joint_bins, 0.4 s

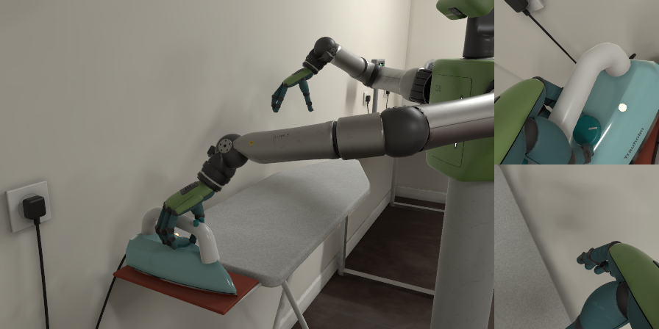R joints 102 84 -80 125 80 -79 40, 450 -357 1163, 0 0 -100, 100 2 0, 96, tips 15 -12 123, 21 106 124, 4 106 125, -13 107 122, -28 104 102. L joints 86 20 -100 49 64 -51 54, 792 200 959, 4 0 -100, -98 -20 -4, 32, tips 15 -23 124, 21 -72 126, 4 -69 124, -13 -65 122, -27 -67 109. Camera 720 1071 1356, -8 -96 -26, -100 8 0

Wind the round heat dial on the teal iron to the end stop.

128 128 128 128 128 128 128 255 128 128 128 128 128 128 128 128 128 128 128 128 128 128 128 129 127 129 128 127 125 133 84 127 136 129 128 120 130 128 128 128 128 127 128 128 128 128
